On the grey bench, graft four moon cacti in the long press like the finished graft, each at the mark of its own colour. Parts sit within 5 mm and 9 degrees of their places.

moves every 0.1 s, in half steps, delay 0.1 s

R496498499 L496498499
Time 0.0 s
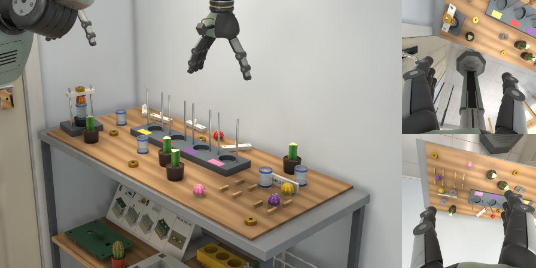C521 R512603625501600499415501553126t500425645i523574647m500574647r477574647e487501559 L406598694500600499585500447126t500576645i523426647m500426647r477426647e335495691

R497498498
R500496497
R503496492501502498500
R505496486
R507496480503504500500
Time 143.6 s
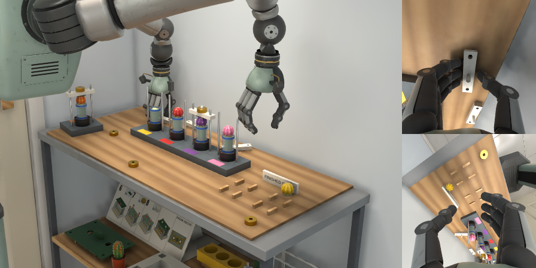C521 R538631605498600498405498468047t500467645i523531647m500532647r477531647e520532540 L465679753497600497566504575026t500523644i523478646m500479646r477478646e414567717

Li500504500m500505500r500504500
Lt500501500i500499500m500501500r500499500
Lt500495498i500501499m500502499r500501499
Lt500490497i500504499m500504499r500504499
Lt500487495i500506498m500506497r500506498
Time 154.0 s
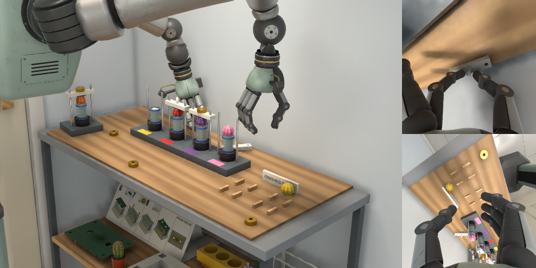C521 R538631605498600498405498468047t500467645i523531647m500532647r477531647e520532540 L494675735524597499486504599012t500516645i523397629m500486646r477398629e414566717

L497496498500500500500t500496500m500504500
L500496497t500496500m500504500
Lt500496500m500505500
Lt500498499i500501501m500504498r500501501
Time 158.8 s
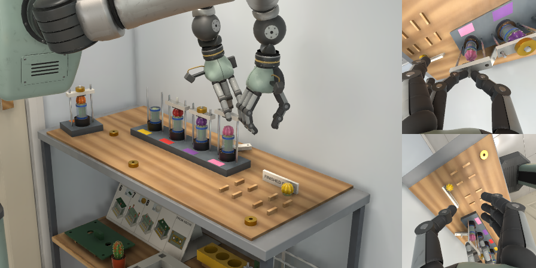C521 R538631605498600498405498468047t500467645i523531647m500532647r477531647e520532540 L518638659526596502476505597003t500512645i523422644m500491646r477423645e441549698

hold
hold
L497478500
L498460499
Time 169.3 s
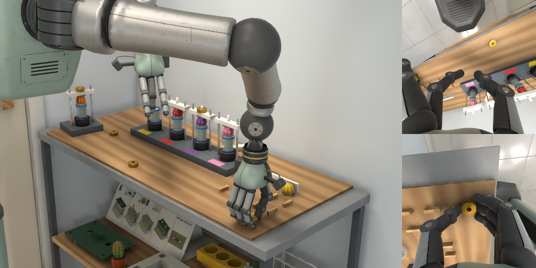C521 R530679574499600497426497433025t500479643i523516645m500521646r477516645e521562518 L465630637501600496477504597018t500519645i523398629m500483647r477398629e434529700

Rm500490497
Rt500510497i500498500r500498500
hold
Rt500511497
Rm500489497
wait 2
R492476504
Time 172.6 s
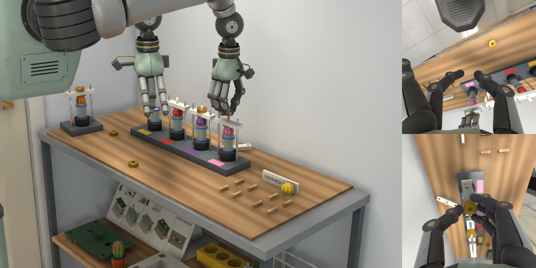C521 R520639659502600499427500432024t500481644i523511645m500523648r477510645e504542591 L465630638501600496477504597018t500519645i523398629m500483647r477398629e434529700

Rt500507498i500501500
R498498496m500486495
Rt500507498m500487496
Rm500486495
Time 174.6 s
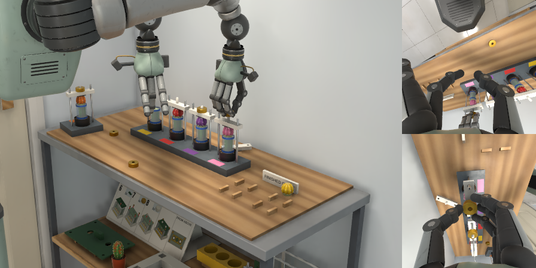C521 R521640659498600500427498432025t500480645i523512645m500522647r477511645e504544591 L465630638501600496477504597018t500519645i523398629m500483647r477398629e434529700

R498472496m500486496
R498468496i500501501m500487496
R498472496m500489497
R498484496t500506498
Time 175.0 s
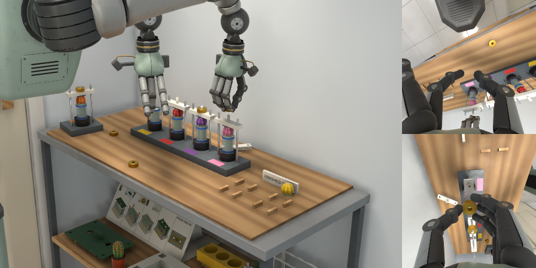C521 R521636659498600500427498432025t500480645i523512645m500522647r477512646e504541590 L465630638501600496477504597018t500519645i523398629m500483647r477398629e434529700

Rr500501500
R498498499t500505498
hold
Rm500488497
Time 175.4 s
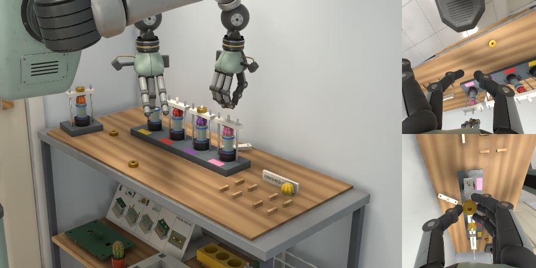C521 R521634659498600500427498432025t500479645i523513646m500522647r477513646e504540590 L465630638501600496477504597018t500519645i523398629m500483647r477398629e434529700

R498502496t500507498m500488496
R498508496t500509498m500487496r500499500
R498510496t500510497i500499499r500498499
R500510497
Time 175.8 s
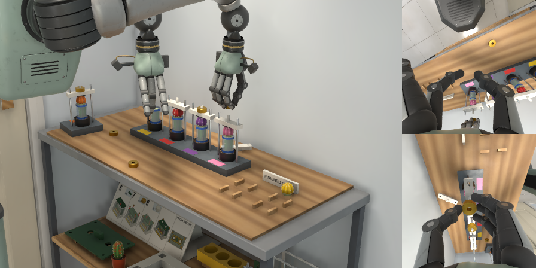C521 R521635659498600500427498432025t500479645i523513646m500521647r477513646e504541590 L465630638501600496477504597018t500519645i523398629m500483647r477398629e434529700

R498510499t500509497m500489496
R497510498t500508497r500501500
R498508496t500508498m500488496
R498508496m500487496r500500501
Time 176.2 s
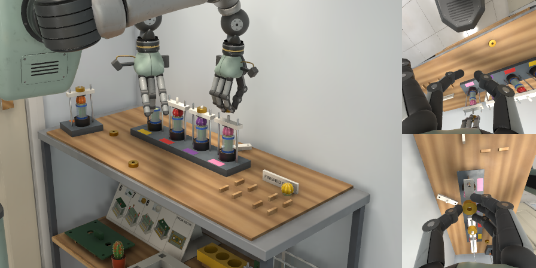C521 R521638659498600500427498432025t500479645i523512645m500522647r477512645e504542591 L465630638501600496477504597018t500519645i523398629m500483647r477398629e434529700

R498508496t500510497i500499500m500486496r500499500
R497510498
R497510498t500508497i500500501m500488496
R497510498t500506498i500501501m500489497r500501500
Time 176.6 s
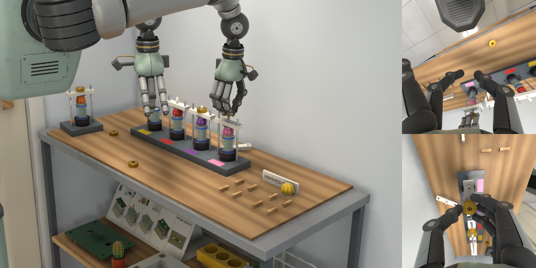C521 R521640659498600500427498432025t500480645i523511645m500522647r477512645e504544591 L465630638501600496477504597018t500519645i523398629m500483647r477398629e434529700

R500510497t500505498i500502500m500490497
R500508497i500502500
R497508498r500501500
R497510498t500507498i500500501m500488496
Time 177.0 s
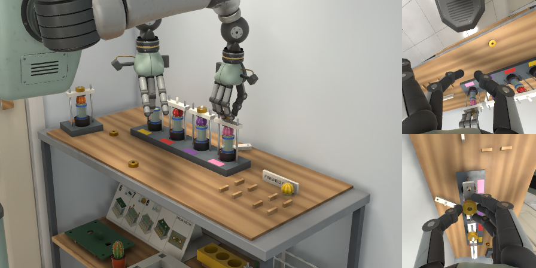C521 R521643659498600500427498432025t500479645i523512645m500522647r477512645e504545591 L465630638501600496477504597018t500519645i523398629m500483647r477398629e434529700

R498510496t500509497i500498500m500486496r500499500
R500506497t500510497r500498500
Ri500498499
Rt500508498m500488497r500499500
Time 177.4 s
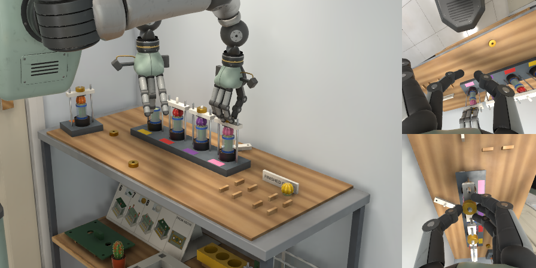C521 R521645659498600500427498432025t500480645i523512646m500522647r477512645e504547591 L465630638501600496477504597018t500519645i523398629m500483647r477398629e434529700

Rt500506498i500501500m500489497r500501500
Rt500505498m500490497
Rt500502499i500501500m500495499
R497500498500498500500t500501500i500499500m500499500r500499500
Rt500499500i500500499m500501500r500499500
R498498496500502500500i500501500r500501500
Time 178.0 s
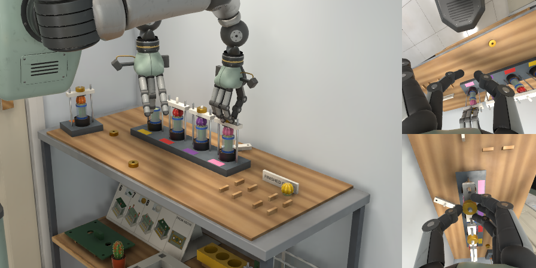C521 R521645659498600499428498431027t500479645i523512645m500523648r477512645e504547592 L465630638501600496477504597018t500519645i523398629m500483647r477398629e434529700

Rt500499500i500502500m500501500r500502500
Rt500498500i500503501m500502500r500503500
Rt500494500i500507501m500505500r500507501
R497494498t500492500i500513501m500507499r500513501
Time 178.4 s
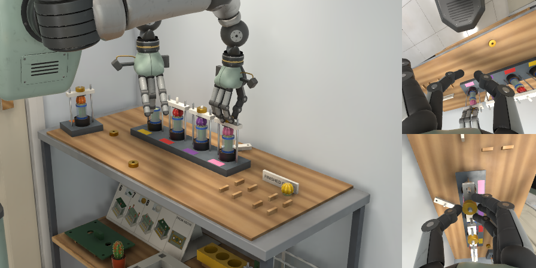C521 R521645659498600499427498432030t500477645i523514645m500525648r477514645e504547591 L465630638501600496477504597018t500519645i523398629m500483647r477398629e434529700

R498474499t500492500i500514501m500506499r500514501
R498448499498500499500m500503499
R497438498497500498500m500500499
R495442496497500498500i500503500
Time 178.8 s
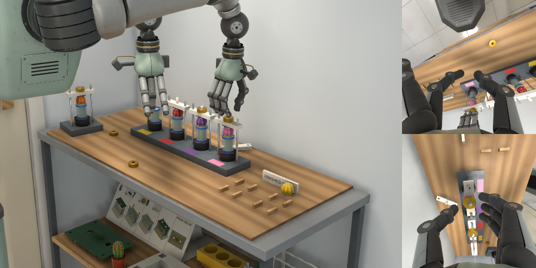C521 R521638659498600499427498432044t500469645i523527646m500531647r477528646e504543591 L465630638501600496477504597018t500519645i523398629m500483647r477398629e434529700

R497462498m500499500r500501500e485474514
R500484497497500500500r500501500
hold
hold
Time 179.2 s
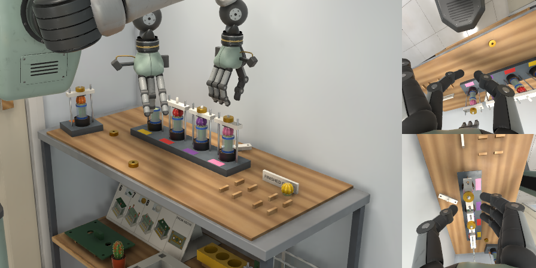C521 R521631659499600497427497432044t500469645i523529646m500530647r477529646e502537592 L465630638501600496477504597018t500519645i523398629m500483647r477398629e434529700

hold
hold
hold
R496498495
hold
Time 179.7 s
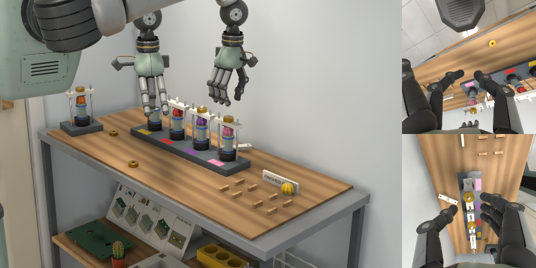C521 R521631659499600497427497432044t500468645i523529646m500530647r477529646e502537592 L465630638501600496477504597018t500519645i523398629m500483647r477398629e434529700

hold
hold
B501496502
B503486507
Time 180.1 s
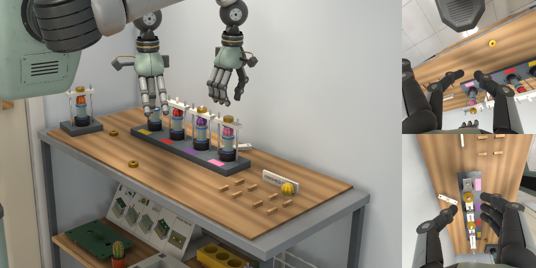C521 R521631659499600497427497432044t500468645i523529646m500530647r477529646e502537592 L465630638501600496477504597018t500519645i523398629m500483647r477398629e434529700

B505473513
B508461519
B510451524
B512444527
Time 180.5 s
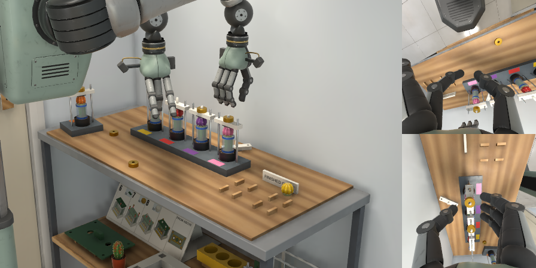C521 R525631655499600496430497429044t500468645i523529646m500530647r477529646e509537588 L471630632501600496472504596018t500519645i523398629m500483647r477398629e437529693

B513440529
B513439530
B512441530
B512445528
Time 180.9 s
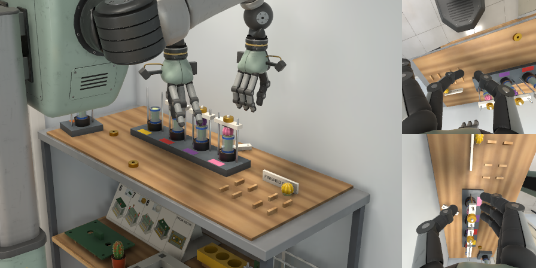C521 R537631647499600496437497423044t500468645i523529646m500530647r477529646e525537579 L485630618501600496464504593018t500519645i523398629m500483647r477398629e445530678

B511451524
B508460519
B505471514
B503484509
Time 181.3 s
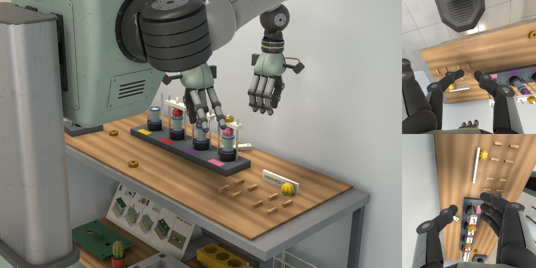C521 R547631641499600497442497419044t500468645i523529646m500530647r477529646e540537573 L497631609501600497458503590018t500519645i523398629m500483647r477398629e452529665

hold
hold
hold
hold
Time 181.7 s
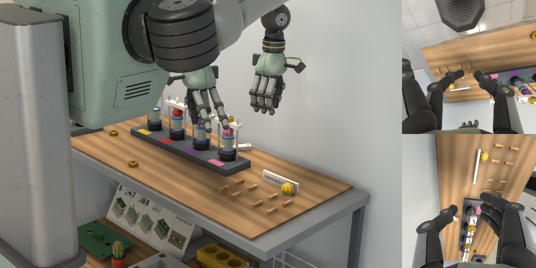C521 R546631642500600496443497418044t500468645i523529646m500530647r477529646e543537573 L497630609501600496457504590018t500519645i523398629m500483647r477398629e453529663

hold
hold
hold
hold
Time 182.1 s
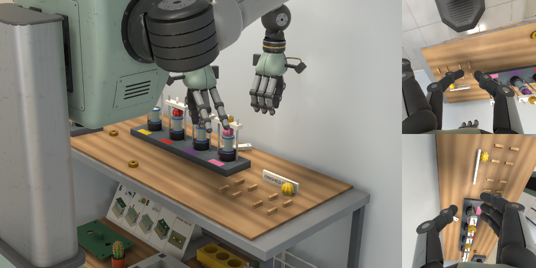C521 R547631641499600496443497418044t500468645i523529646m500530647r477529646e543537572 L498630609501600497457504590018t500519645i523398629m500483647r477398629e454529663

hold
R489498474 Lt500503500m500497500
R482498444e539472459 Lt500506500m500494500
R474496415 Lt500509500m500491500
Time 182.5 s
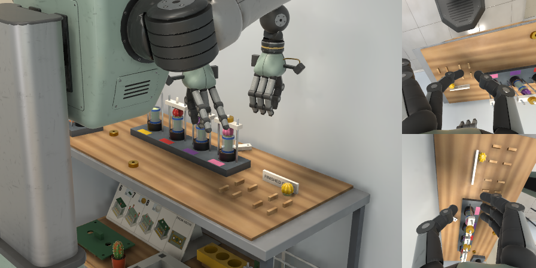C521 R546631638500600496443497418044t500468645i523529646m500530647r477529646e545537571 L497631609501600496457504590020t500520645i523398629m500482647r477398629e454529663

R465496393 Lt500511500m500489500
R461498385 Lt500510500m500491500
R461498385 Lm500494500
R460500387e541492433
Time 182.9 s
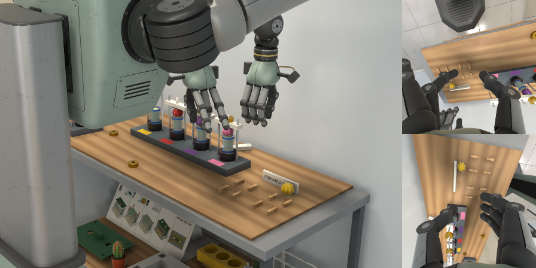C521 R538631616500600497443498418044t500468645i523529646m500530647r477529646e558531555 L497630609501600497457504590042t500531645i523398629m500471647r477398629e454529663

R459500389e533492437
R458500386497500500500
R461498385
R462498391
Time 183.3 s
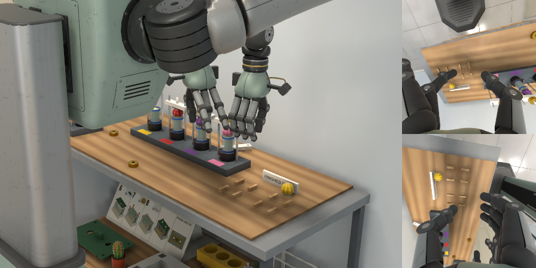C521 R530631592500600497443498418044t500468645i523529646m500530647r477529646e566530539 L497630609501600496457504590046t500533645i523398629m500469647r477398630e453530663

R463500397
R470500417e512496461
R479498442 L503502500
R487498470 L523512502500496500500
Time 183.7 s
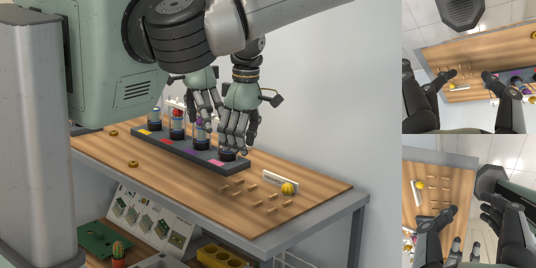C521 R523631572499600497443497418044t500468645i523529646m500530647r477529646e571529528 L498630609501600497457504590046t500533645i523398629m500469647r477398629e454530663

L548524503500490500500
L579538505500484500500
L599550505500478500500
L609554505501472498500
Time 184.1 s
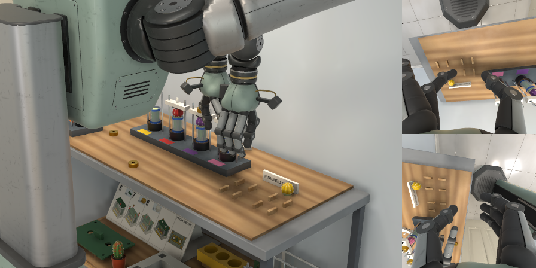C521 R522631570499600496443497418044t500468645i523529646m500530647r477529646e571529526 L511637610501600496449503586046t500533645i523398629m500469647r477398629e460534660

L608554506501468498500
L608554506501466498500e564548445
L606554505500468497500e564546435
L605560507500472497500
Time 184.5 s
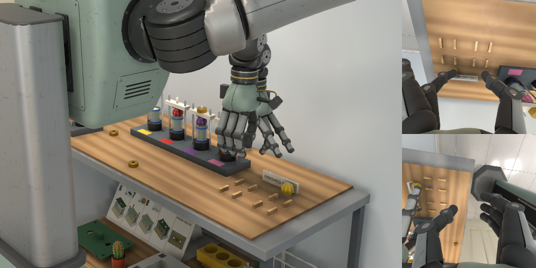C521 R522631569499600496443497418044t500468645i523529646m500530647r477529646e571529526 L535650611501600497430503571046t500533645i523398629m500469647r477398629e475544649

L598564506501478498500
L574564505501486498500
L548558503
L522542501
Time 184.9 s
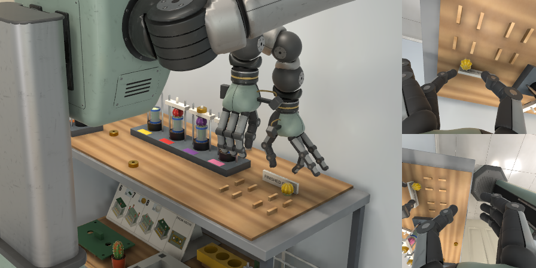C521 R522631569499600496443496418044t500468645i523529646m500530647r477529646e571529527 L554664612501600497421502561046t500533645i523398629m500469647r477398629e487557632

L503524500
L494510501
hold
L497498500
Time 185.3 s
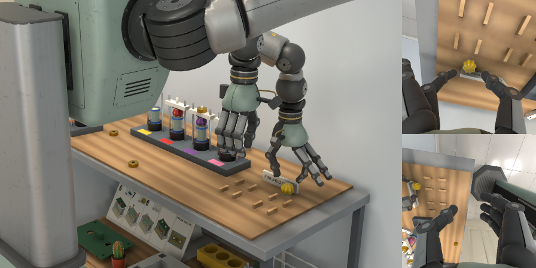C521 R522631570499600496443497418044t500468645i523529646m500530647r477529646e571529527 L555669612502600497421503561046t500533645i523398629m500469647r477398629e489562627

hold
hold
hold
R494498501
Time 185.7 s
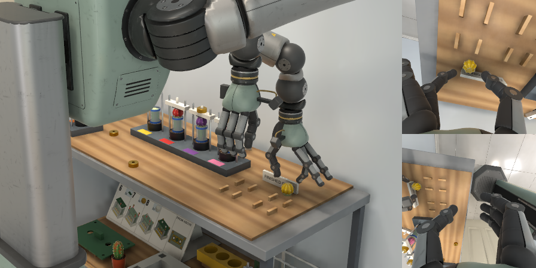C521 R522631569499600496443496418044t500468645i523529646m500530647r477529646e571529527 L556669612502600497421503561046t500533645i523398629m500469647r477398629e489562627

R493498502
L497498500
R496500502
hold
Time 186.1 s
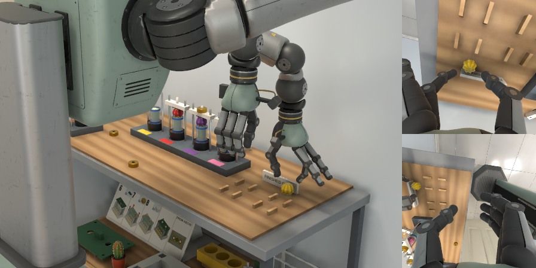C521 R522631570499600496443496418044t500468645i523529646m500530647r477529646e571529527 L556669612502600497421503561046t500533645i523398629m500469647r477398629e489562627

hold
L496514499
L496530499
L497536500
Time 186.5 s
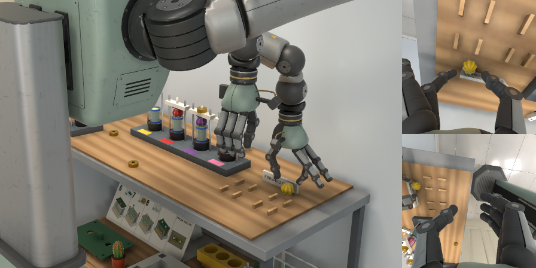C521 R522631570499600496443496418044t500468645i523529646m500530647r477529646e571529527 L556672612502600497421503561046t500533645i523398629m500469647r477398629e489563627

L497534500
L497520500
hold
hold
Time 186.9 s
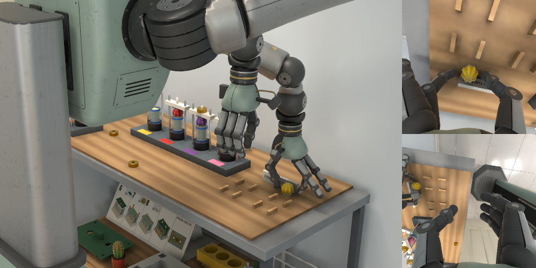C521 R522631570499600496443496418044t500468645i523529646m500530647r477529646e571529527 L556678612502600497421503561046t500533645i523398629m500469647r477398629e490568624

hold
Lt500496500m500504500
Lt500493500m500507500
Lt500490500m500510500
Lt500497499m500504499
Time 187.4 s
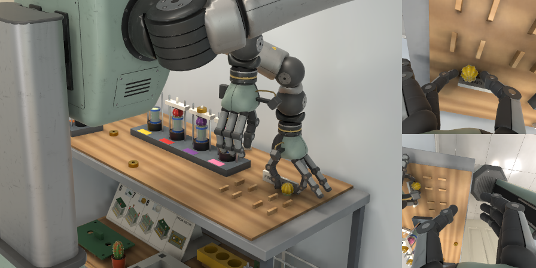C521 R522631570499600496443496418044t500468645i523529646m500530647r477529646e571529528 L556678612502600497421503561038t500529645i523398629m500473647r477398629e490568624

Lt500495499i500505504m500507498r500503503
Lt500498499i500499500m500503499r500500499
Lt500495499i500502502m500507499r500502501
Lt500495499i500505504r500504504
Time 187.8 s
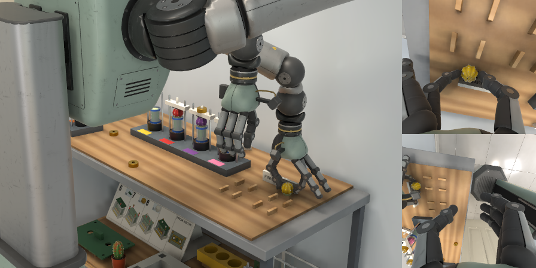C521 R522631570499600496443496418044t500468645i523529646m500530647r477529646e571529527 L556678612502600497421503561031t500526645i523399631m500477646r477400631e490568624

Lr500505504
Li500506505r500506505
Li500507505r500506505
Lr500507505
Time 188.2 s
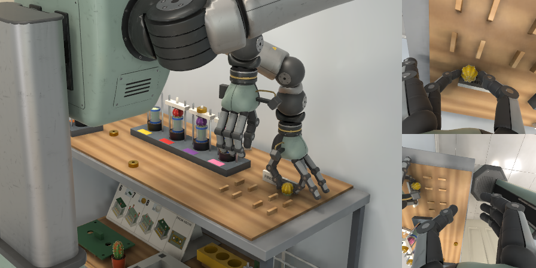C521 R522631570499600496443496418044t500468645i523529646m500530647r477529646e571529527 L556678612502600497421503561029t500525645i523405635m500478647r477405635e490568624

Li500503502m500506498r500505503
L496482499i500503502r500501501
L494454501r500502501
L490420507501504498500
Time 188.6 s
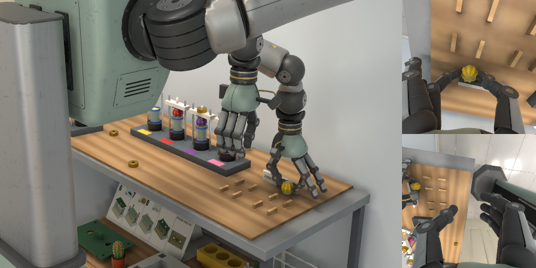C521 R522631570499600496443496418044t500468645i523529646m500530647r477529646e571529527 L556675612502600498421503561029t500525645i523410639m500478646r477409638e490568625

L476396515500512500500r500501500
L460390530500520500500r500501501e469416564
L441400548499526502500e455414573
R497498500 L423422562499532502500
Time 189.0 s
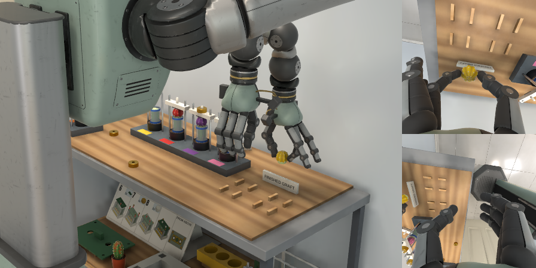C521 R522631570499600496443496418044t500468645i523529646m500530647r477529646e571529528 L550654617503600498428503569029t500525645i523411640m500478646r477411640e485552637

L410446573499536502500r500500499
L403466582499538502500
L402480584499540502500
L400486582499542502500r500501501e415468559
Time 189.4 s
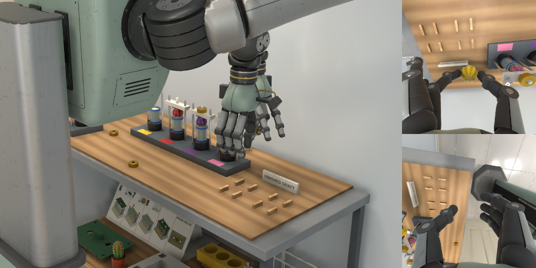C521 R522631570499600496443496418044t500468645i523529646m500530647r477529646e571529527 L531643634502600497449504586029t500525645i523411640m500478646r477412640e468539655

L400486582500544500500e411466551
L400486582502544501500e412470544
L400486582500546503500e412474537
L403484582499546502500e405492536
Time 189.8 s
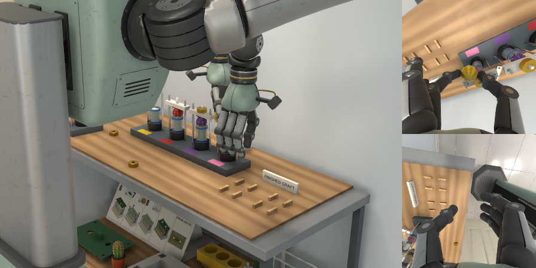C521 R522631570499600496443496418044t500468645i523529646m500530647r477529646e571529527 L510640652500600496481504598029t500525645i523411640m500478646r477413641e448532667

L402486584500548500500e398508536
L400486582500548500500e397516530
L400486582502546501500
L403484582502546501500
